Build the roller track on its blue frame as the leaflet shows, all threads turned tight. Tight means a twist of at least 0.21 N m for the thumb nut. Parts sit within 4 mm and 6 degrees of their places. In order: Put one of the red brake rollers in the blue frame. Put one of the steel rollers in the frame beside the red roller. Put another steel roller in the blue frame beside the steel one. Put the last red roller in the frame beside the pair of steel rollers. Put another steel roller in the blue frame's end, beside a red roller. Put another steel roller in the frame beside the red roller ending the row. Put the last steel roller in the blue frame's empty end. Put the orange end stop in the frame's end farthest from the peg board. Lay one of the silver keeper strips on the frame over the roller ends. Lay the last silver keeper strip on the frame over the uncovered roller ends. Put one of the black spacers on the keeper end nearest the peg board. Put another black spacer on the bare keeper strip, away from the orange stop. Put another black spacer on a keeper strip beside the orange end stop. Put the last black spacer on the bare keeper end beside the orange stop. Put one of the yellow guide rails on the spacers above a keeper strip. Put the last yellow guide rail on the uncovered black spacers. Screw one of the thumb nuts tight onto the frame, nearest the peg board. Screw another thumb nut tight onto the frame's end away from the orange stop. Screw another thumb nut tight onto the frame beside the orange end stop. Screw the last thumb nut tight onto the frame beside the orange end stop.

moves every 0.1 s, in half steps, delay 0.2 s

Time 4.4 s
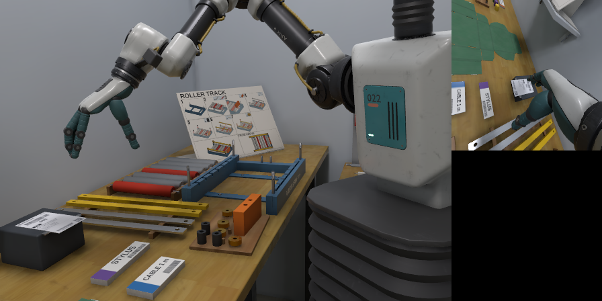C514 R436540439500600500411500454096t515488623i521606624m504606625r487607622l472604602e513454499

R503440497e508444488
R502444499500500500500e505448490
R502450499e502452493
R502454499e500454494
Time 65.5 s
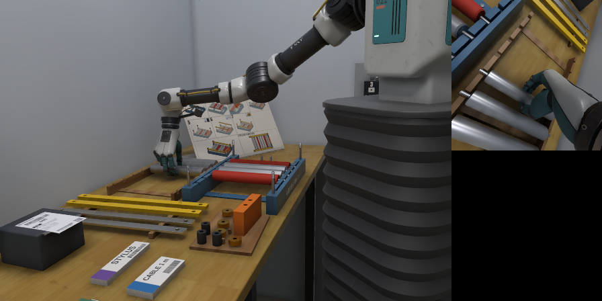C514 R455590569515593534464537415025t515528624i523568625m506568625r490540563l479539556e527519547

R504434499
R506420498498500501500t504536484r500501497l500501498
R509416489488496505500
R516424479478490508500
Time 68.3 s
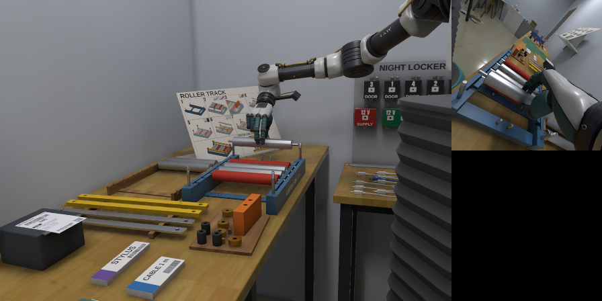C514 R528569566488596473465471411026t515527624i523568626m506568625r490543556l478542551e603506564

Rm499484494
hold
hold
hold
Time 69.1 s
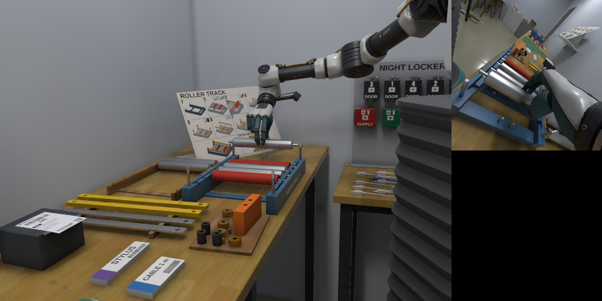C514 R527569566489596473464471411026t515527624i523568626m506568625r490543556l478542551e603506564

R506540495
R506546495501502502500
R505540493
R503526495
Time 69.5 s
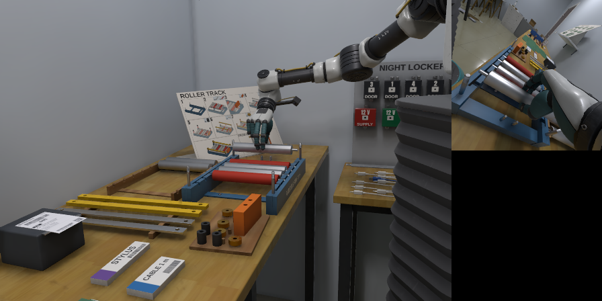C514 R528576566489596473464471412026t515527624i523568626m506568625r490543556l478542551e602511561

R503512497
hold
Ri498483494
hold
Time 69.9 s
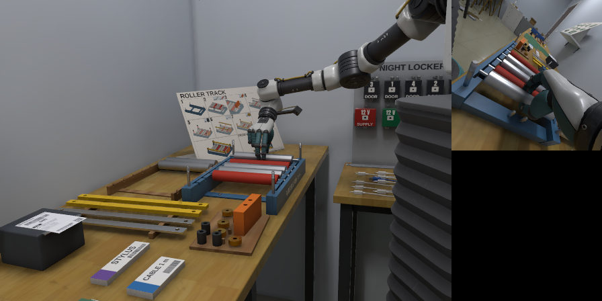C514 R528582566488596473463471412026t515527624i523568626m506568625r490543556l478542551e600513559

hold
R502494499499500498500
R501496502
R500500500t504532487i498482494m500483493
R502506496
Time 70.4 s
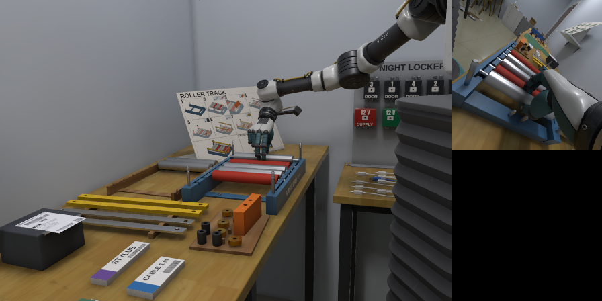C514 R528582566489596473463471412026t515527624i523568625m506568625r490543556l478542551e599513559

R502510496
R503508495502498499500
R503502497
R502498496500500500500
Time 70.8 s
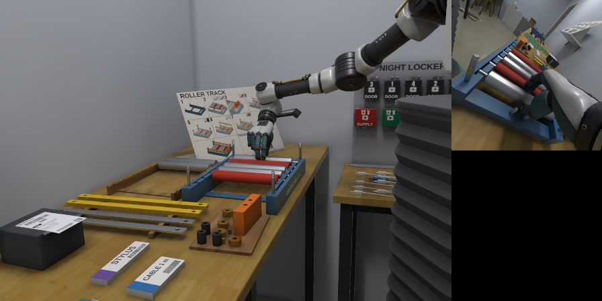C514 R528584567489596473463470412026t515527624i523567625m507568625r490543556l478542551e597514557

hold
hold
hold
Rt501517495i499491498m499491497
Rt500499500i500499500m500499500
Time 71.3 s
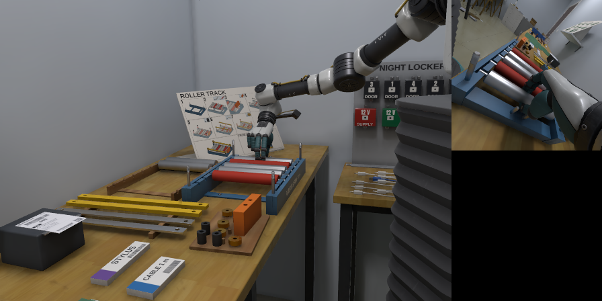C514 R528585566489596473464471412026t515527624i523567625m507568625r490543556l478542551e595515556

Rt500498500i500502500m500502500
Rt500497500i500504500m500504500
Rt500495500i500506500m500506500r500499502l500499501
Rr501497503l501498505
Ri500501500m500502500r500499505l500499503
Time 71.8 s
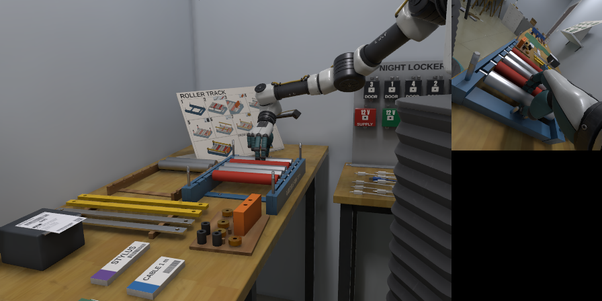C514 R528585566489596473464471412033t515523624i523572626m507572626r490543556l478542551e595515556

Rr500499503l501498505
R503486497m499501500r500501505l501499504
R503466497t500496501
R503442497t500498501
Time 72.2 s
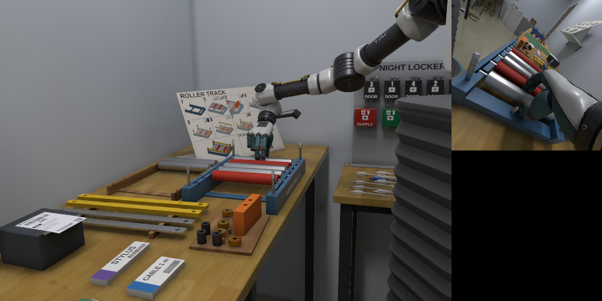C514 R528584566489596473464471412037t515521624i523573626m507573625r490541562l479539557e596515557

R503420497t500501500m500499500r500500502l500500501
R503410500502502499500l500500501
R502402506506502498500r500499501
R504422526521508490500r500499501
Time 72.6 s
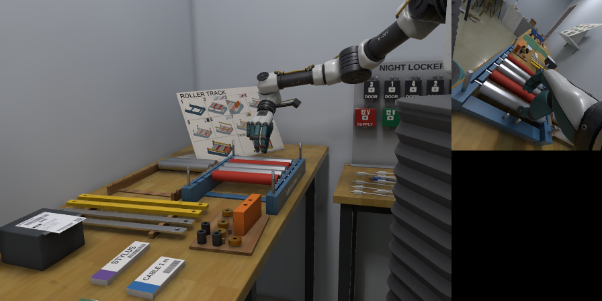C514 R528573567489596473463471412039t515520625i523573626m506573625r490541565l479539559e602510562

R504452560546518480500
R503482578559522471500
R502492580558522469500
R500496574551522470500
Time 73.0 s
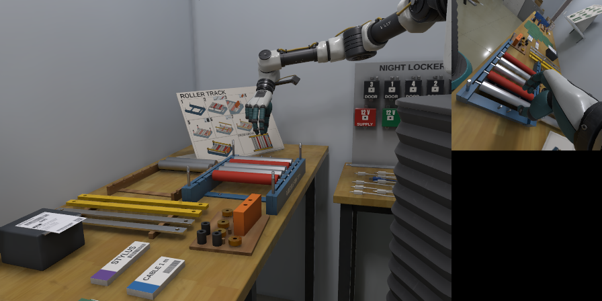C514 R529561576498600495454495411037t515521624i523573626m506573625r490540566l479539559e607493570

R499498569548520470500
R499502561544518471500
R500500537530512480500
hold
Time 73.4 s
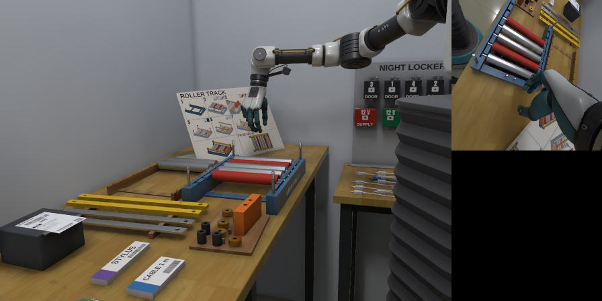C514 R529560595523592531445539426037t515521624i523573626m506573625r490540566l479539559e600503565

hold
hold
hold
hold
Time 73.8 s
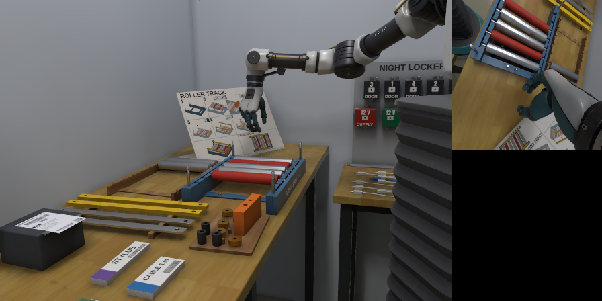C514 R529560597528589536445545430037t515521624i523573626m506573625r490540566l479539559e598505563

hold
R502498496
hold
hold
hold
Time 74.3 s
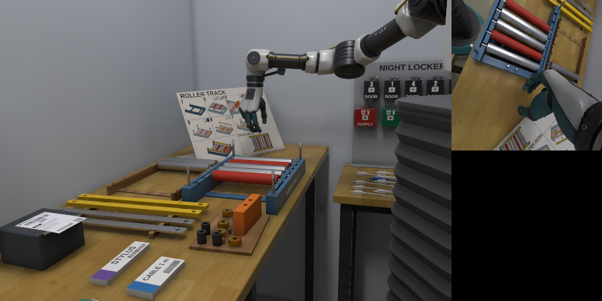C514 R529561597528589536445545430037t515521624i523573626m506573625r490540566l479539559e597505562

B502499502
B509493511
B520484524
B531476538
B540470548
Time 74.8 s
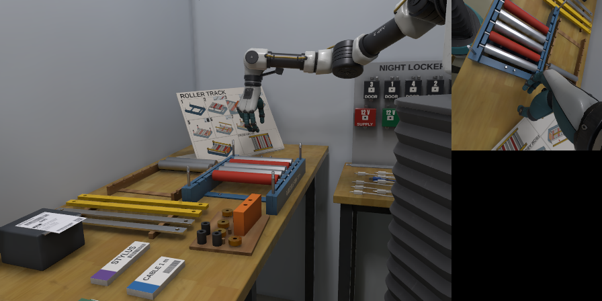C514 R522559595526589537447545428037t515521624i523573626m506573625r490540566l479539559e590506563

B544467553
B544467553
B540470549
B532476539
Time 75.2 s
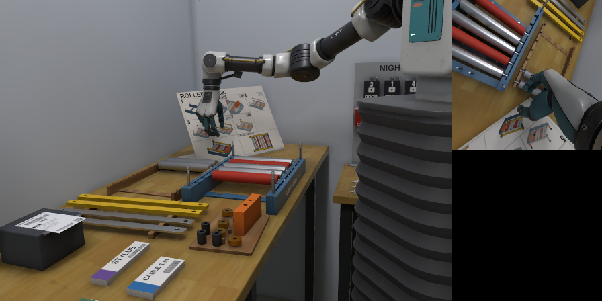C514 R480561588521589540459545421037t515521624i523573626m506573625r490540566l479539559e554506565

B521484527
B509494512
hold
hold
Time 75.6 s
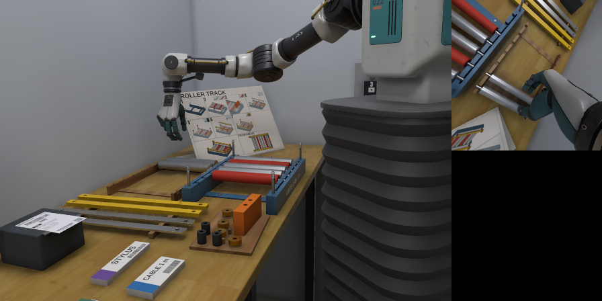C514 R458561580518589542466546418037t515521624i523573626m506573625r490540566l479539559e536505565

hold
R500502500
hold
hold
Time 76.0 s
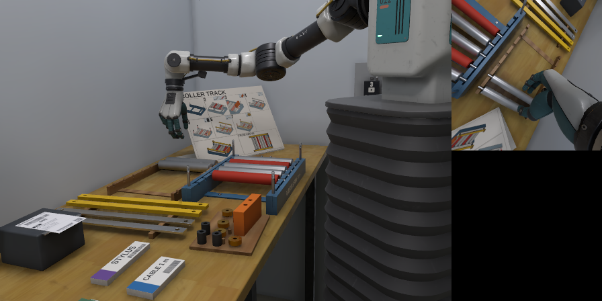C514 R460560580517589542465545418037t515521624i523573626m506573625r490540566l479539559e534505564

hold
R505494496
hold
hold
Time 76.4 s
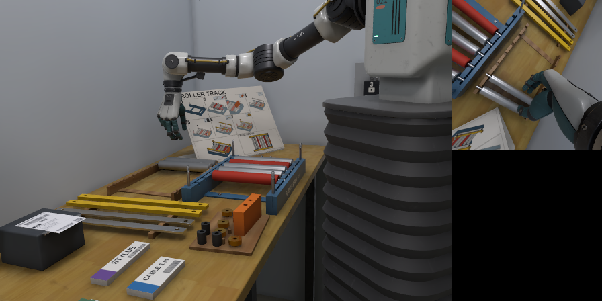C514 R459561580518589542465545418037t515521624i523573626m506573625r490540566l479539559e534505565

R504516499
R504538499
R504560499
R504570499
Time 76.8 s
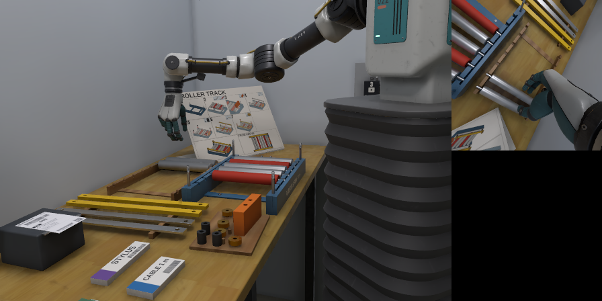C514 R460563580518589542465545418037t515521624i523573626m506573625r490540566l479539559e534506564

R503576497
R503576497
R503568497
R504556499
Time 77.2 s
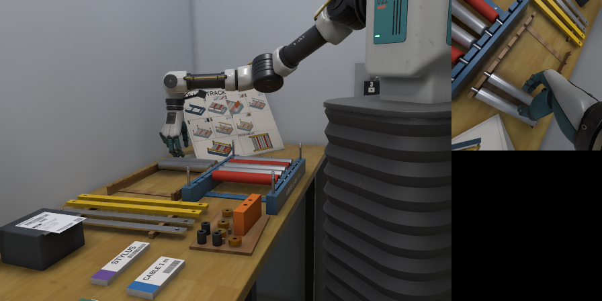C514 R460580580518589541465545418037t515521624i523573626m506573625r490540566l479539559e531515556

R503538497
R505522496
R504506499
hold
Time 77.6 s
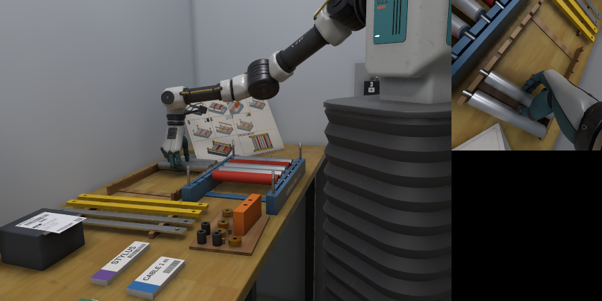C514 R460589580518589542465545418037t515521624i523573626m506573625r490540566l479539559e528517550

hold
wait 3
R503492497
hold
hold
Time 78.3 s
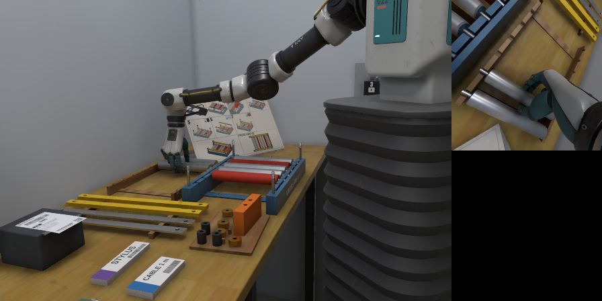C514 R460590580518589542465545418037t515521624i523573626m506573625r490540566l479539559e527517549

hold
Rt500505500i500494500m500494500
Rt500511500m500490500
Ri500494500m501500500
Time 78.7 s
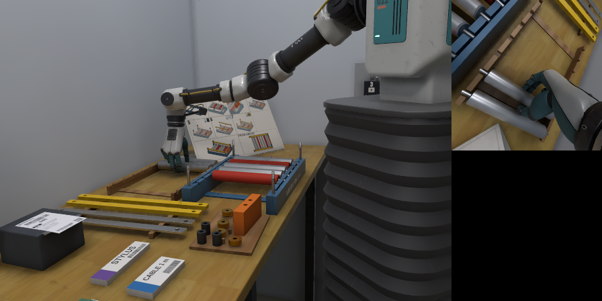C514 R460590580518589542465545418037t515521624i523573626m506573625r490540566l479539559e527517550

Rt501506499i500496499m500497498r500500499
Rt502520493i499489496m499490495r500500497l500500498
Rt504533485i498481493m499481492
Rt504535484i497480493m499481492r500500497l501500497
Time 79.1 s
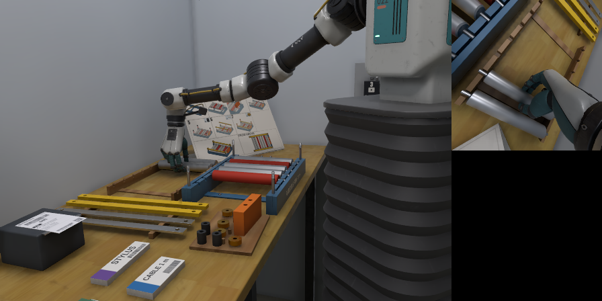C514 R460590580518589542465545418028t515527625i524569626m506570625r490540565l479539559e527517549

Rt504536484i497478493m499479492r500500497
R504488499m499480492l501501498
R504472499r500500497l500500498
R505450496l500500498
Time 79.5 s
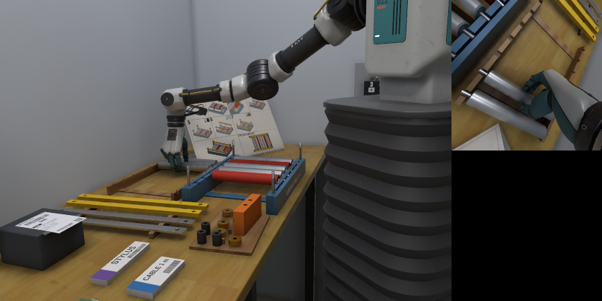C514 R460590580518589542465545418025t515528624i523568625m505568625r490540561l479539556e527517549

R506428485498500501500i498479493r500500497l500500498
R508416469
R516436439496498501500t504535485i497480494m500482493r499501498l500501498
R523464407494496502500
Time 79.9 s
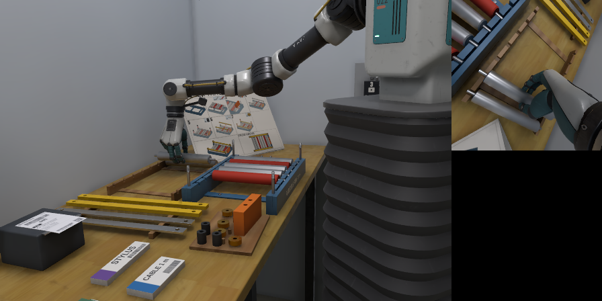C514 R460580579517589541465545418025t515527624i524568625m505568625r491540558l479540553e531516555

R533488391491494502500
R539494388491496502500t504533486i498481494r500501499l500501499
R546496393491496502500m500483493
R550496395493496504500t504532487i498482494r500502499
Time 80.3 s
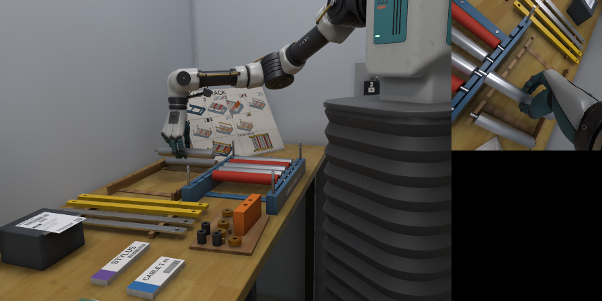C514 R464574561515591539467541415025t515527624i523568626m506568625r490541557l478541552e541512565

R552496398493496504500i498482494
R557496400494498502500
R559496403493498501500t503531488m498484494
R562496403493496501500
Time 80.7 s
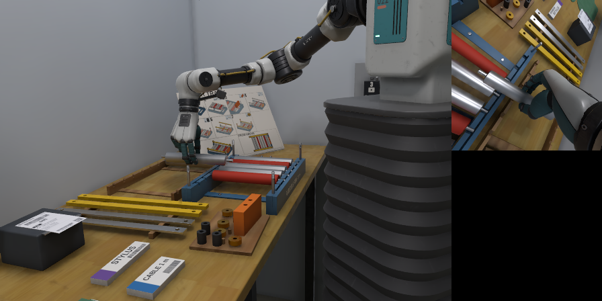C514 R474574539512593535469537412025t515527624i523568626m507568625r490543556l478542551e547508571

R566498405493496501500
R567498406494496502500
R569498408
R567498412496498501500
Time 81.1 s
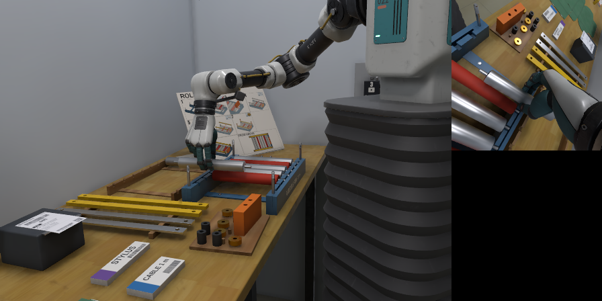C514 R487574520510595531471532410025t515527624i523568626m505568625r490543556l478542551e553511571

R555506429496498501500
R536512453497498500500
R516512476
R505504490
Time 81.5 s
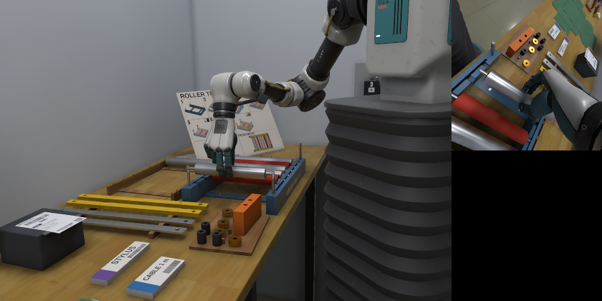C514 R500575504508596528472529409025t515527624i523568626m505568625r490543556l478542551e562529561

hold
Ri498483494m500485494
R500496497
hold
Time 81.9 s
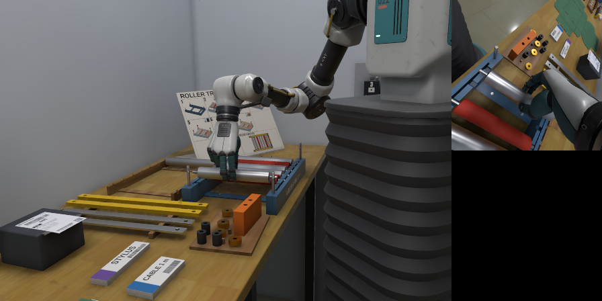C514 R501576503508596528472529409025t515527624i523568626m505568625r490543556l478542551e566535556

Rt503532487i499482494m500484494
R496500495
hold
hold
